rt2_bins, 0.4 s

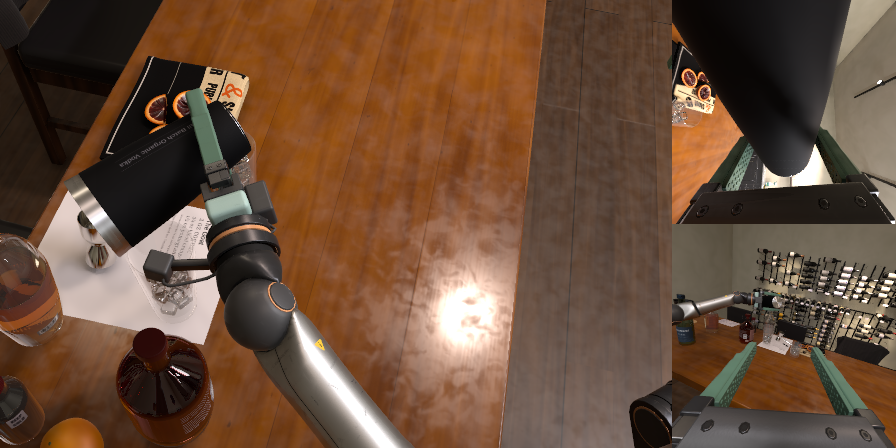R 396 -12 327, 47 88 -7, 88 -46 10, 80. L 620 501 329, 97 -24 5, 0 17 98, 71. Camera 119 688 921, 45 -33 -83, -53 -85 5

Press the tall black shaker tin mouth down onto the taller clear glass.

0 128 128 128 128 128 128 0 139 140 134 72 124 145 61
